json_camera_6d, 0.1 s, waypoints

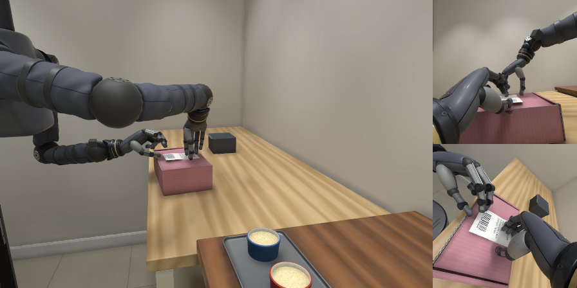R -90 32 925, -3 98 21, -22 -21 95, 40, tips 15 19 124, 21 74 125, 4 74 125, -12 75 122, -27 77 109. L -188 17 919, 89 44 -16, -46 87 -20, 23, tips 15 -28 124, 24 -66 125, 6 -65 125, -10 -40 66, -22 -39 60. Base. Camera 357, 0 -97 -25
{"right": {"position": [-0.090, 0.032, 0.925], "rotation": [-0.975, 0.017, -0.220, -0.219, -0.212, 0.952], "gripper": 0.040, "thumb": [0.015, 0.019, 0.124], "index": [0.021, 0.074, 0.125], "middle": [0.004, 0.074, 0.125], "ring": [-0.012, 0.075, 0.122], "little": [-0.027, 0.077, 0.109]}, "left": {"position": [-0.188, 0.017, 0.919], "rotation": [-0.050, -0.245, -0.968, -0.460, 0.866, -0.196], "gripper": 0.023, "thumb": [0.015, -0.028, 0.124], "index": [0.024, -0.066, 0.125], "middle": [0.006, -0.065, 0.125], "ring": [-0.010, -0.040, 0.066], "little": [-0.022, -0.039, 0.060]}, "base": [0.000, 0.000, 0.000]}

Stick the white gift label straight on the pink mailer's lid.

{"right": {"position": [-0.115, 0.030, 0.914], "rotation": [-0.975, 0.002, -0.221, -0.217, -0.195, 0.956], "gripper": 0.044, "thumb": [0.015, 0.019, 0.124], "index": [0.021, 0.075, 0.125], "middle": [0.003, 0.083, 0.129], "ring": [-0.012, 0.075, 0.122], "little": [-0.027, 0.077, 0.109]}, "left": {"position": [-0.199, -0.009, 0.943], "rotation": [-0.048, -0.238, -0.970, -0.463, 0.866, -0.189], "gripper": 0.023, "thumb": [0.016, -0.028, 0.124], "index": [0.024, -0.066, 0.125], "middle": [0.006, -0.066, 0.125], "ring": [-0.010, -0.040, 0.066], "little": [-0.021, -0.039, 0.060]}, "base": [0.000, 0.000, 0.000]}
